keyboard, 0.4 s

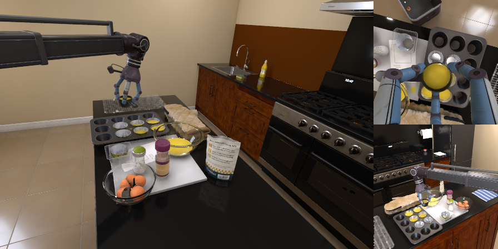R -252 326 828, -23 96 -19, -16 15 98, 52, tips 0 -32 146, 31 17 146, -31 17 146. Camera 1463, 3 46 89, 100 -7 0

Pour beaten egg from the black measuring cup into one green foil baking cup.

> f26 x15
